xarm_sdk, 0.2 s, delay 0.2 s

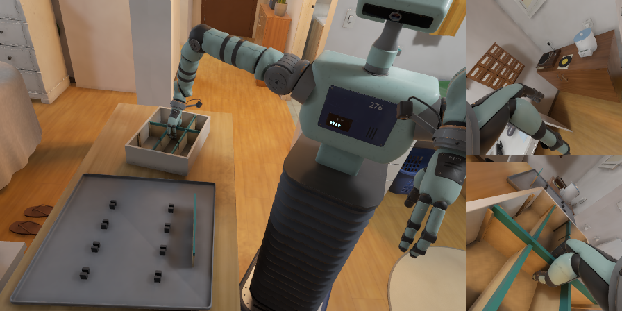R 22 -648 38, -2 -2 -100, 99 15 -2, 1, tips 13 29 105, 17 41 105, 3 44 105. L 497 117 443, 0 0 -100, -100 0 0, 81, tips 13 10 103, 18 -89 104, 3 -90 105. Base. Camera 892 -13 749, -75 -30 -59, -45 88 12
right.set_servo_cartesian([21.9, -647.9, 38.1, -178.8, 1.2, 98.5])
right.set_gripper_position(8)
right.move_thumb(13.0, 29.3, 104.9)
right.move_index(17.5, 40.9, 105.0)
right.move_middle(3.4, 44.3, 104.7)
left.set_servo_cartesian([496.9, 117.2, 443.0, -180.0, 0.0, -90.0])
left.set_gripper_position(850)
left.move_thumb(12.7, 10.3, 103.3)
left.move_index(17.8, -89.1, 104.3)
left.move_middle(3.5, -89.5, 105.2)
base.move(0.0, 0.0, 0.0)

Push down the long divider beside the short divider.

right.set_servo_cartesian([21.8, -648.5, 34.7, -179.1, 1.6, 98.5])
right.set_gripper_position(1)
right.move_thumb(19.0, 46.2, 98.9)
right.move_index(16.8, 34.8, 102.0)
right.move_middle(3.3, 43.0, 104.2)
left.set_servo_cartesian([497.2, 117.0, 443.1, -180.0, 0.0, -90.0])
base.move(0.0, -0.1, 0.0)
